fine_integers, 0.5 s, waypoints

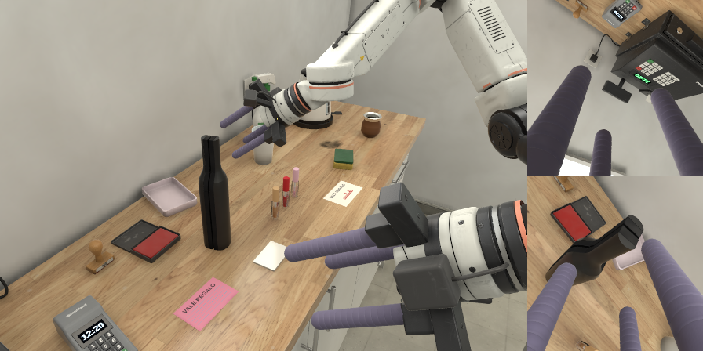R 649 -422 300, 68 -40 -61, 53 -30 79, 68. L 663 92 393, 63 -54 -56, 16 79 -59, 63. Camera 787 349 680, -21 -83 -52, -97 25 0
64903,-42195,30037,19851,11437,5485,6804,66345,9162,39274,-895,22933,-8282,6308

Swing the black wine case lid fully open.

66020,-41865,31437,19242,11254,5972,6745,66365,9235,39252,-899,22934,-8289,6308
